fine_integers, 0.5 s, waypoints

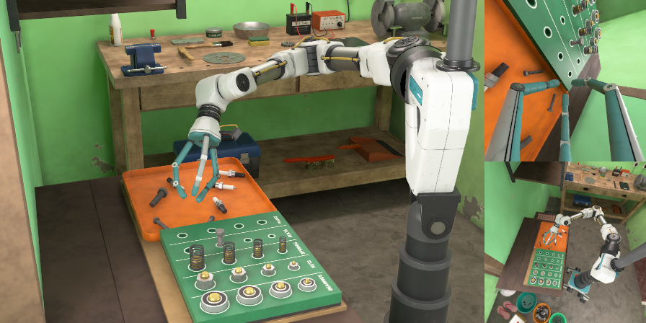R 560 -58 104, 15 75 -64, 67 40 62, 29, tips 0 -21 199, 19 11 199, -18 10 199. Base. Camera 401 1334 825, 3 -91 -41, -100 -3 -1
55997,-5808,10357,-10681,-24705,-12285,2935,0,-2093,19937,1879,1059,19914,-1805,1019,19941,0,0,0

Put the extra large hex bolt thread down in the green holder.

63541,-17332,8374,-7263,-30051,-5165,2919,0,-2087,19940,1883,1072,19909,-1813,1025,19936,8,-5,0
